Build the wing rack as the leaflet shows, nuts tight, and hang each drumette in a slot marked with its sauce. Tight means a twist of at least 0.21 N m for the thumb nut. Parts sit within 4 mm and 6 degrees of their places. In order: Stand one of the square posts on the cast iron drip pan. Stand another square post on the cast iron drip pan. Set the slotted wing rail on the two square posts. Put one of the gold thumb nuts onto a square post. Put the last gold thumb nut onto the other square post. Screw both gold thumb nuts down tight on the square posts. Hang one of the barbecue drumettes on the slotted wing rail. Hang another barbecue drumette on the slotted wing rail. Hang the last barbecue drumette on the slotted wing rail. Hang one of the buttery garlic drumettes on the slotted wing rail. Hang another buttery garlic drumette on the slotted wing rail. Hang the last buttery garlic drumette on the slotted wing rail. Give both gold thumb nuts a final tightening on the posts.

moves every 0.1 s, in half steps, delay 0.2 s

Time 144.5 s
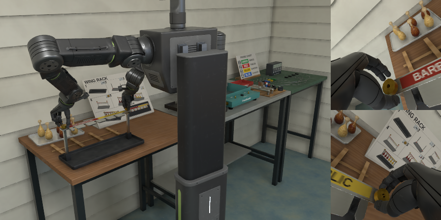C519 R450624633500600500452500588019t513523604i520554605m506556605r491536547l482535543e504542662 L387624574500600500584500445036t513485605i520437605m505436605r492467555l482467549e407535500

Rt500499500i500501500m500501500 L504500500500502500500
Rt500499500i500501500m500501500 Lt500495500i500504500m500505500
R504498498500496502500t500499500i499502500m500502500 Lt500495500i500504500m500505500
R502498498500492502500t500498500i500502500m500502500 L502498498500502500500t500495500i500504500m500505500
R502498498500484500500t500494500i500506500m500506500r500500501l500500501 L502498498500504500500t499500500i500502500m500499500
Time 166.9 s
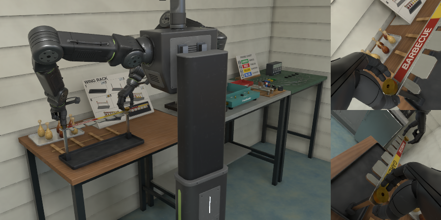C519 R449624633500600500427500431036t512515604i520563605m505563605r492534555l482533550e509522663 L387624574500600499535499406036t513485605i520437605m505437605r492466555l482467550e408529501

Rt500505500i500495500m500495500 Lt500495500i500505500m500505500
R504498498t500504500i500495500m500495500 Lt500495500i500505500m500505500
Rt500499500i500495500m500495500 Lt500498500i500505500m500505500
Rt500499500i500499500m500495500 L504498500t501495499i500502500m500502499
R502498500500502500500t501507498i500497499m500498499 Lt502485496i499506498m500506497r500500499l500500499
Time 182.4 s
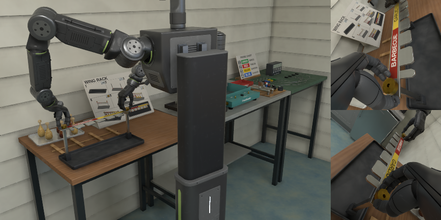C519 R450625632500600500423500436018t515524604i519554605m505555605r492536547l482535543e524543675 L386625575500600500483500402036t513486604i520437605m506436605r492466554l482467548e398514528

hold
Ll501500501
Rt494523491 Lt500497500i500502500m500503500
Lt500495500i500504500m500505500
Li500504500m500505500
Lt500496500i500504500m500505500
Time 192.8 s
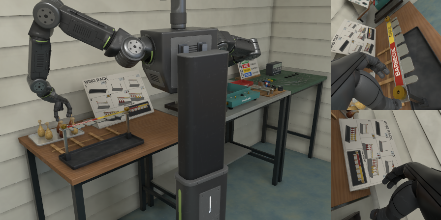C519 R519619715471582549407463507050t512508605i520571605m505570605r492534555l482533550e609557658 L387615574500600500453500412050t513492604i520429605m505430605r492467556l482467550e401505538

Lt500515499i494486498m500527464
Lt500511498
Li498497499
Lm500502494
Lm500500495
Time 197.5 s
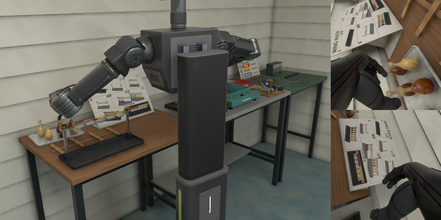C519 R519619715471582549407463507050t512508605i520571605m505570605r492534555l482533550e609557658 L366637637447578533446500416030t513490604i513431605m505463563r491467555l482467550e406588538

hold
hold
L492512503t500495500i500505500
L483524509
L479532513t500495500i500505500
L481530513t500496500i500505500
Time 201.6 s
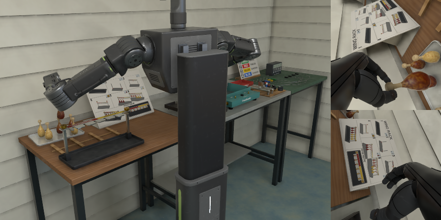C519 R519619715471582549407463507050t512508605i520571605m505570605r492534555l482533550e609557658 L363612639448578535444500417007t513476604i513449605m505463555r492465549l482466544e400578536

L577442427500530500500t501486496i502513496l500500499
L588468418500536500500t502485495i502513495r500499499
L592484414502538500500i502514495
L588494422502536498500e503360428
Re498502502 L581498434500532498500t501486496e499326464
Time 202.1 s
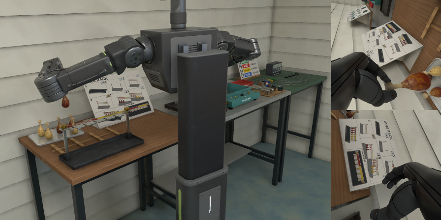C519 R519619715471582549407463507050t512508605i520571605m505570605r492534555l482533550e609557658 L378598625455577546428499431006t513475604i513450605m505462553r491464547l482465543e399561516

L572500441500528498500
L569500437500526500500
L573500425500530500500
L584498416500534500500
L591500410500536500500e542470447
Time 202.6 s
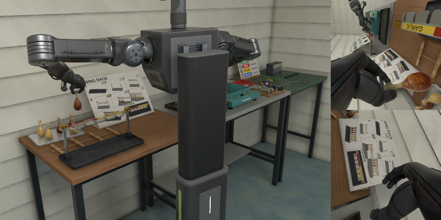C519 R519619716471582549407463507050t512508605i520571605m505570605r492534555l482533550e609557658 L398598609468576557412499452007t512475604i513450605m505462553r491464547l482465543e402529509

L593502410502536500500e546486441
L592512416502536500500e542500447
R500500498 L588526422500536498500e535510454
L573554437500530498500e518532469
L554582452500524498500e499550486
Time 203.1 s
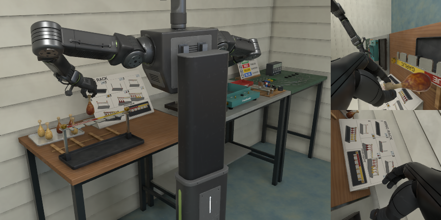C519 R519619715471582549407463507050t512508605i520571605m505570605r492534555l482533550e609557658 L417598592482575564403499475007t512475604i513450605m505462553r491464547l482465543e412525497

L532602470500516500500
L513608489
L489586511
L472558528
L465530538
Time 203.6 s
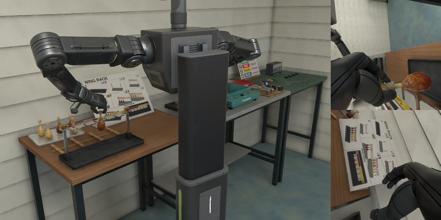C519 R519619715471582549407463507050t512508605i520571605m505570605r492534555l482533550e609557658 L426618584492575566401500489007t512475604i513450605m505462553r491464547l482465543e407537500

L465514536
L472508530
L478508523t502488497i502512496
L489506513t502493498i501507498
Lt502494498i501505498
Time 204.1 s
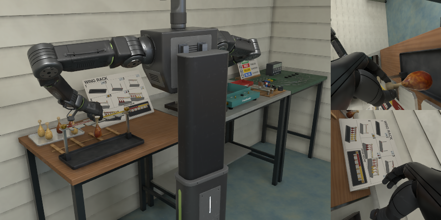C519 R519619715471582549407463507050t512508605i520571605m505570605r492534555l482533550e609557658 L419625592492575565401500489007t512475604i513450605m505462553r491464547l482465543e402544506

Lm500500501
Lr500501501l501500501
Lt500493499m500501501
Lt500495499i500504499r500500501l500500501
Lt500498500i500501500m500500499r500499499l500500499
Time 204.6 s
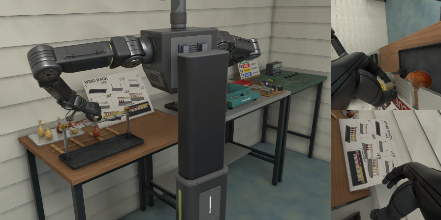C519 R519619715471582549407463507050t512508605i520571605m505570605r492534555l482533550e609557658 L418625593492575565401499489008t514476604i513449605m505462554r491464548l482465543e402544507

Lt500500499i500499500m500499499
Lt500501500i500499500l500500499
Lt500502500i500498500
Lt500503500i500498500
Lt500506500i500493500m500500502r500501501l500500501
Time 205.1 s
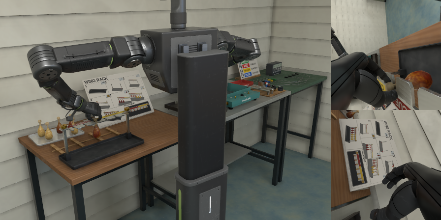C519 R519619715471582549407463507050t512508605i520571605m505570605r492534555l482533550e609557658 L418625593492575565401499489010t513478604i513447605m505462553r492464547l482465543e402544507

Lt500511500i500487500m500501504r500500503l500501503
Lt500510500i500487500m500502506r500501504
Lm500501506l501501504
Lm500500505r500502504
Ll500500502
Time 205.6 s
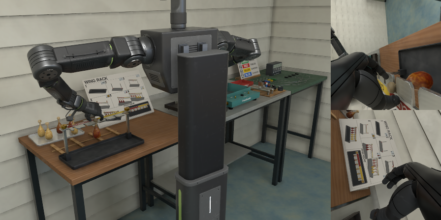C519 R519619715471582549407463507050t512508605i520571605m505570605r492534555l482533550e609557658 L418625593492575566401499489028t513489604i513433605m505464559r492465551l482466546e402544507

Lt499500500r500501503l500500501
Ll500500501
Ll500500501
Lr500500501l500500501
hold
Ll501501501
L500494494
L503478480
L502462472
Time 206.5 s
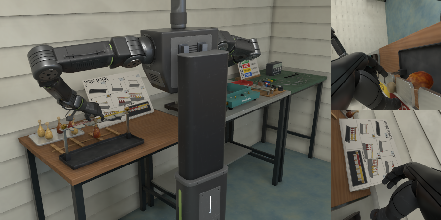C519 R519619715471582549407463507050t512508605i520571605m505570605r492534555l482533550e609557658 L418625593492575565401499489030t512490604i513432605m505463562r492467555l482467550e402544507

L486458497500488500500
L467464536498476500500
L451478575498468498500
L443490598500464498500
L440498608500462500500
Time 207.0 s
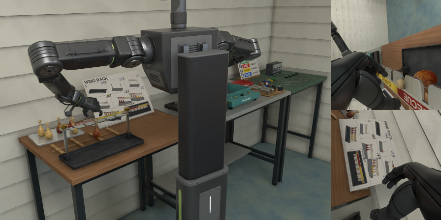C519 R519619715471582549407463507050t512508605i520571605m505570605r492534555l482533550e609557658 L413618597485576563403499477030t512490604i513432605m505463562r492467556l482468550e403542505

L440502610500460500500
L440504610500460500500
L442508610500460500500
L442514610500462500500e474538590
L440518610500462500500e477532599
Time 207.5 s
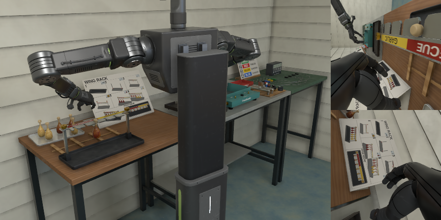C519 R519619715471582549407463507050t512508605i520571605m505570605r492534555l482533550e609557658 L400619619470577556412500452030t512490604i513432605m505463562r492467556l482468550e396552521

L440524610500462500500e480524607
L440528608500460502500e488526609
L440530608500462502500
L440532604500464502500
L441538592500468502500
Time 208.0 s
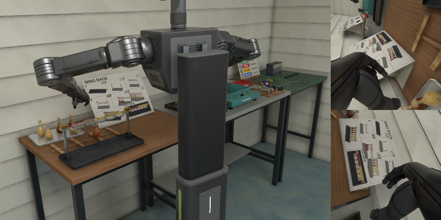C519 R519619715471582549407463507050t512508605i520571605m505570605r492534555l482533550e609557658 L384625646454578543432500427030t512490604i513432605m505463562r492467556l482468550e392559544

L444546578500474502500
L450550557500484502500
L459546537502492502500
L475530518502496502500
L488514505
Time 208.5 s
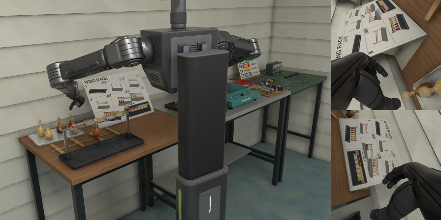C519 R519619716471582549407463507050t512508605i520571605m505570605r492534555l482533550e609557658 L372635663448578534445500416030t512490604i513432605m505463562r492467556l482468550e396567564

hold
hold
hold
L494514504t500497500i499503500
L485526509t500495500i499505500
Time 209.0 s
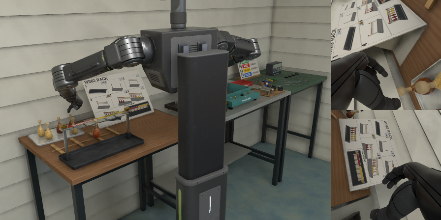C519 R519619715471582549407463507050t512508605i520571605m505570605r492534555l482533550e609557658 L370637664447578534446500416030t512490604i513432605m505463562r492467556l482468550e397569566

L479532511t500495500
L479532511t500496500i500505500
L481526509t500496500i500505500
L488522505t500496500i500505500
L494512502t500496500i500505500
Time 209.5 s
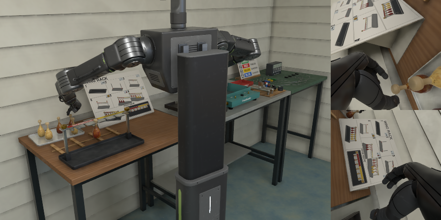C519 R519619716471582549407463507050t512508605i520571605m505570605r492534555l482533550e609557658 L366643667447578534446500416020t512484604i512439605m505463562r492467556l482468550e403577572

Lt500496500i500505500
Lt500496500i500505500
L500498498t500496500i500505500
Lt500496500i501505500
Lt500496500i501506500
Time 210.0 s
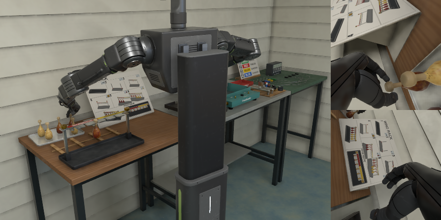C519 R519619715471582549407463507050t512508605i520571605m505570605r492534555l482533550e609557658 L365645667447578534446500416011t513478604i513446606m505463562r492467556l482468550e405579573

Lt500500499i500502500
Lt500496499i500505498r500500499
Lt501491497i501509496m500500497r500500498l500500498
L500494496t501488497i502510496r500500497
L500480498t501488497l501500498
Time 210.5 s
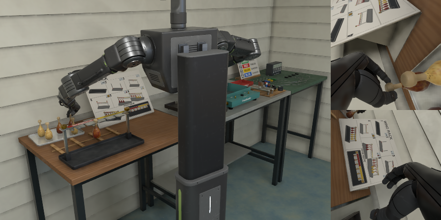C519 R519619715471582549407463507050t512508605i520571605m505570605r492534555l482533550e609557658 L365645667447578534446500416008t513477604i513450605m505463561r492467555l482468549e405579574

L502460498i501510497m500500497r500500498l501499498
L502442498i501510497r500500498e471454486
L502434496t501488497m500500497r500500498l500500498
L502438496i502512496r500500498l500500498
L502450496t501486496i502513495m500500498r500500498
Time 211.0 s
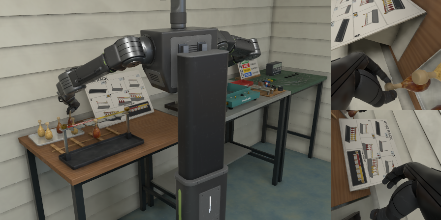C519 R519619715471582549407463507050t512508605i520571605m505570605r492534555l482533550e609557658 L365637667447577534446500416007t513476604i513450605m506463557r492467551l483467546e400571571

L502468496m500500498r500500498l500500498
Lt502486496m500500498r500499498l500499498
Lm500500498
hold
hold
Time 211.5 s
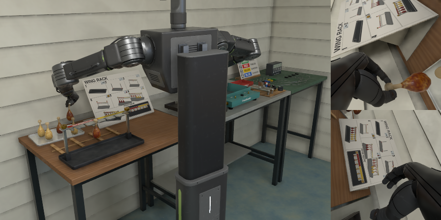C519 R519619715471582549407463507050t512508605i520571605m505570605r492534555l482533550e609557658 L365630667447578534446500416006t513475604i513450605m506463554r492466548l482466543e397567569

L502466494m500499499r499499499l500499500
L505434492500502500500
L509400487
L514386479500504500500
L521382463500506500500e476436446
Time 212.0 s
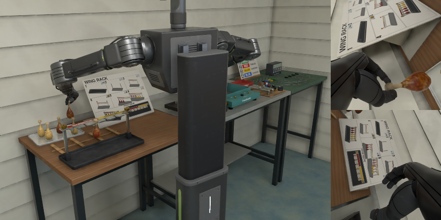C519 R519619716471582549407463507050t512508605i520571605m505570605r492534555l482533550e609557658 L365623667447578534446500416007t513475604i513450605m506462552r491465547l482465543e395561565

L530392444500510500500
L544416421500516500500
L553442404502520498500
L560468390502522498500
L562486386502522498500
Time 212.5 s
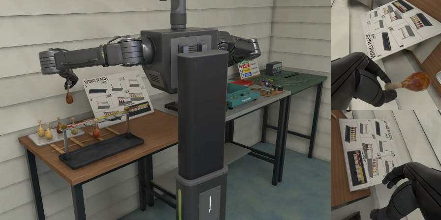C519 R519619716471582549407463507050t512508605i520571605m505570605r492534555l482533550e610557658 L373599653450577539438500421007t513475604i513450605m506462552r491465547l482465543e391550547

L564496384500524500500
L564500386500524500500
L564500386500524500500
L564500386502524498500
L564500384502524498500
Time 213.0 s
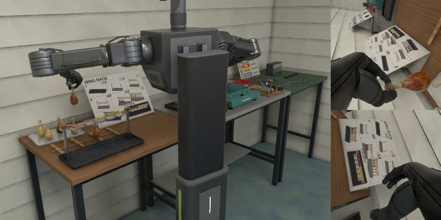C519 R519619715471582549407463507050t512508605i520571605m505570605r492534555l482533550e609557658 L386597631456576548427500432007t513475604i513450605m506462552r491465547l482465543e395547521

L564500384500524498500
L564500384500524500500
L564500386500524500500e569476409
L564500386502522498500e578484413
L564502388502522498500e588490412
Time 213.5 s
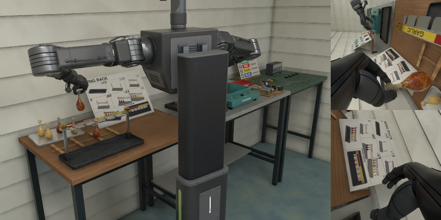C519 R519619715471582549407463507050t512508605i520571605m505570605r492534555l482533550e609557658 L400597605465575556416501446007t513475604i513450605m506462552r491465547l482465543e408540498

L562510388502524498500
L560524394500524500500
L548554411500518498500
L537586434500514498500
L521608461
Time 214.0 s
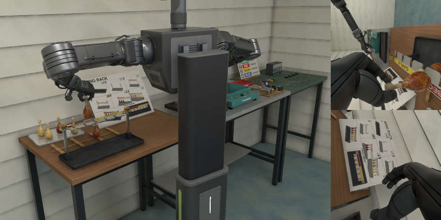C519 R519619715471582549407463507050t512508605i520571605m505570605r492534555l482533550e609557658 L414600581474574562408501461007t513475604i513450605m506462552r491465547l482465543e428539482

L505612482500506500500
L485588509
L470558528
L463528537
L465514538
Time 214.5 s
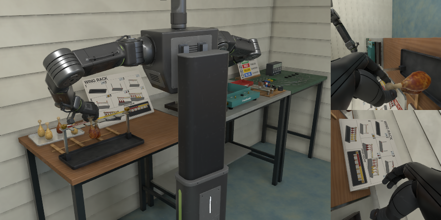C519 R519619715471582549407463507050t512508605i520571605m505570605r492534555l482533550e609557658 L416622576479574564406502466007t513475604i513450605m506462552r491465547l482465543e421546486

L472508530
L480508523
L487504511
L496502504
hold
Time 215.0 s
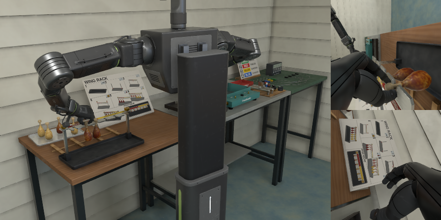C519 R519619715471582549407463507050t512508605i520571605m505570605r492534555l482533550e609557658 L409626584479574564406502466007t513475604i513450605m506462552r491465547l482465543e413548493

hold
Lt501493498i501506498r500499500
Lt500499500i500500501r500500499
Lt500501500i500499500r500501500
Lt500502500i500499499r500501500
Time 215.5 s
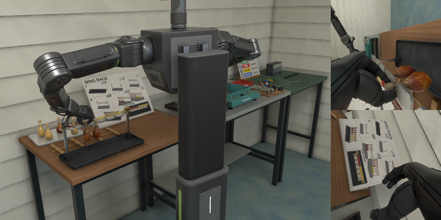C519 R519619715471582549407463507050t512508605i520571605m505570605r492534555l482533550e609557658 L409626584478574564406502466008t512476604i513449606m506462552r491465547l482465543e413548493

Lt501502500i500499499
Lt501503500i500498500r500499500
Lt501509500i500490500m500501504r500500502l500501502
Lt501517500i500485500m500500504r500501505
Lt501517499m500500505r500501504l500502505
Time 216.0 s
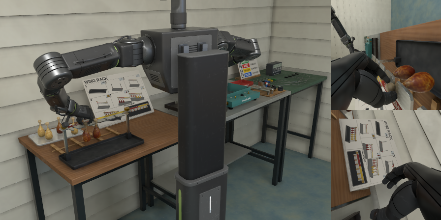C519 R519619715471582549407463507050t512508605i520571605m505570605r492534555l482533550e609557658 L409626584478574564406502466012t512479604i513446605m506462552r491465548l482465543e413548493

Lt501514499i500493500m500500505l500500503
Lr500500502l500500503
Lm500501504
Lt501500500r500500502
Lt500498501r500500502
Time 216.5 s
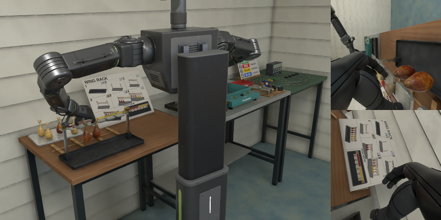C519 R519619715471582549407463507050t512508605i520571605m505570605r492534555l482533550e609557658 L409626584478574564406502466039t513499603i513432605m506463561r491466553l481466548e413548493

Lt500497501l501500501
Lt500496501
Lt501495500r500500501
L502498496t501495500l500501501
L505486486t501495500
L510466471
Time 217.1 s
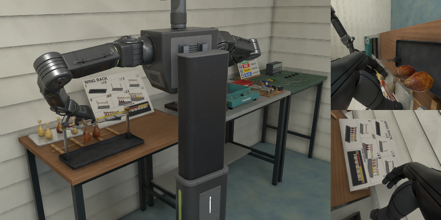C519 R519619715471582549407463507050t512508605i520571605m505570605r492534555l482533550e609557658 L409626584478574564406502466034t512495604i513432605m506463562r492466555l482466550e413548493

L501450480500494500500t500498500
L477446518498484500500
L452452561498476500500
L433462590498470498500
L427468601500468498500
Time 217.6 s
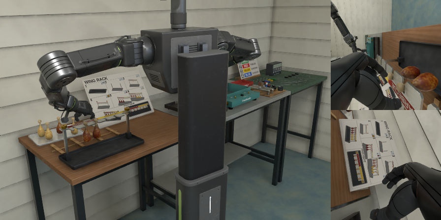C519 R519619715471582549407463507050t512508605i520571605m505570605r492534555l482533550e609557658 L405616585473575561409501458030t513490604i513432605m506463562r492466556l482467550e416545491

L427470603500468500500
L429470603500468500500
L431468601500466500500
L431472601502466502500
L433478599502466502500
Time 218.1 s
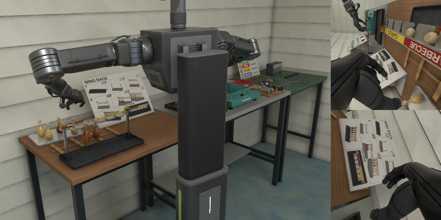C519 R519619715471582549407463507050t512508605i520571605m505570605r492534555l482533550e609557658 L388610608461576551422502437030t513490604i513432605m506463562r492466556l482467550e402545507

L439490594500466502500
L448500587500466500500
L456508579500464500500
L463516574500464502500
L467526574500462502500
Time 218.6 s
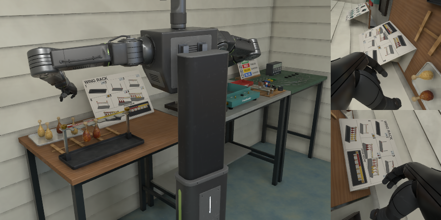C519 R519619715471582549407463507050t512508605i520571605m505570605r492534555l482533550e609557658 L374608629449577539441502419030t513490604i513432605m506463562r492466556l482467550e394546526

L469538576500458502500
L472556582500452500500
L476572587500446500500e508574613
L474584582498446500500e520578620
L469588568498454502500e528572612
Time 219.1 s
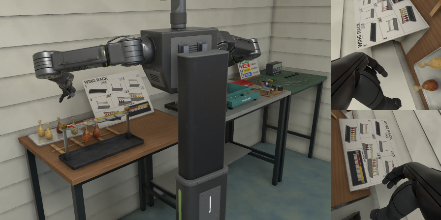C519 R519619715471582549407463507050t512508605i520571605m505570605r492534555l482533550e609557658 L367619646440578519471501404030t513490604i513432605m506463562r492466556l482467550e392557547

L467582548500466502500e530560590
L462568525500480504500
L469548508
L482526499
hold
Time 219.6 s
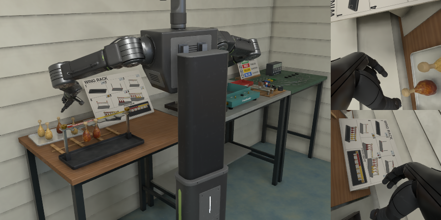C519 R519619716471582549407463507050t512508605i520571605m505570605r492534555l482533550e610557658 L360635656438578503495500400030t513490604i513432605m506463562r492466556l482467550e397568565

hold
L500500498500500500500
hold
hold
hold
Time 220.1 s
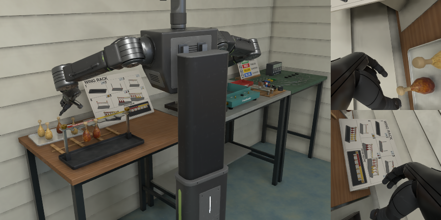C519 R519619715471582549407463507050t512508605i520571605m505570605r492534555l482533550e609557658 L358637656437578503495500400030t513490604i513432605m506463562r492466556l482467550e397569566

L490510497t500495500i500505500
L480522499
L476530498t500495500i500505500
L478530500t500496500i500504500
L480526499t499496500i499504500
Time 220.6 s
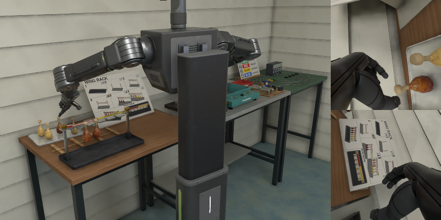C519 R519619715471582549407463507050t512508605i520571605m505570605r492534555l482533550e609557658 L356641657437578503495499400023t513486604i513437605m506463562r492466556l482467550e399571568

L484518499t499496500i499504500
L490510497t500496500i500504500
Lt500496500i500505500
Lt500496500i500505500
Lt500496500i500505500
